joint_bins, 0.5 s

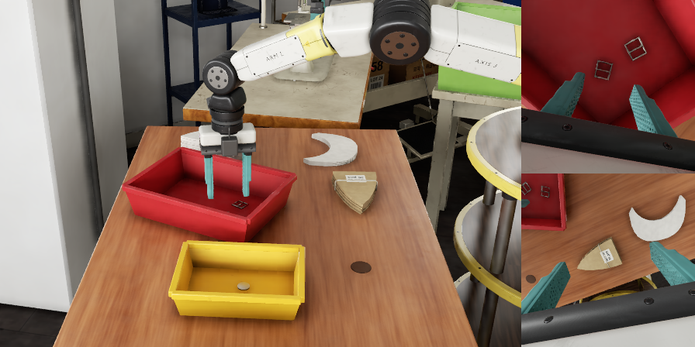R joints -14 29 0 83 -10 70 18, 630 -57 334, 0 0 -100, 0 -100 0, 110. L joints 9 68 19 52 -30 64 -57, 783 169 71, 0 0 -100, -94 -35 0, 63. Camera 464 1446 777, 17 -88 -45, -98 -20 1

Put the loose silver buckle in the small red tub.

128 128 128 128 128 128 128 255 133 90 138 161 128 136 137 249
